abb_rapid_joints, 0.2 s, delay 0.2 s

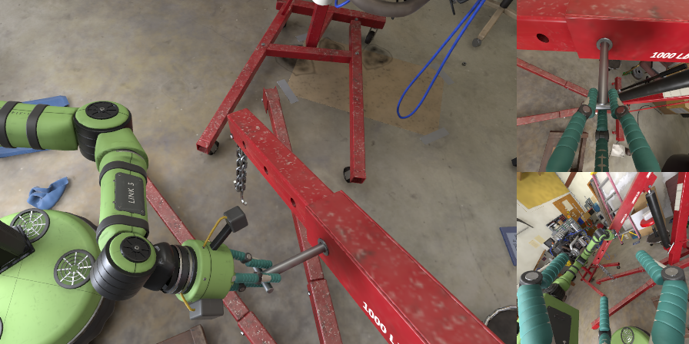R joints 55 34 -1 111 -72 78 -9, 450 -118 1170, 22 97 -7, 97 -23 -9, 102. L joints 73 57 -56 87 26 -94 -48, 609 518 964, 46 67 -58, 67 17 72, 20. Torso joints 592. Camera 668 401 1550, -32 34 -88, 65 76 7
T_ROB_R: MoveAbsJ [55.2,34.1,-0.6,110.8,-71.6,78.3,-9.1], vmax, fine, tool0;
T_ROB_R: g_MoveTo 101.9;
T_ROB_L: MoveAbsJ [73.2,56.9,-56.1,86.7,25.7,-93.7,-48.0], vmax, fine, tool0;
T_ROB_L: g_MoveTo 20.4;
Set_torso [592.4];

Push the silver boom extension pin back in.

T_ROB_R: MoveAbsJ [55.3,34.0,-0.9,110.8,-71.8,78.2,-9.0], vmax, fine, tool0;
T_ROB_R: g_MoveTo 102.0;
T_ROB_L: MoveAbsJ [73.9,57.3,-55.5,79.5,25.9,-87.8,-52.1], vmax, fine, tool0;
T_ROB_L: g_MoveTo 0.0;
